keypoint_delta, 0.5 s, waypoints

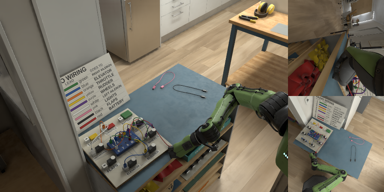R 96 1059 800, -43 74 51, -75 2 -66, 0, tips 18 41 106, 19 52 108, 6 44 73, -10 40 65. Base. Camera 1941, -3 66 75, 100 4 0

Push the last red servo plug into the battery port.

R501480501503499506492499497t500488501i498512501m500500500r500500501 B500500500
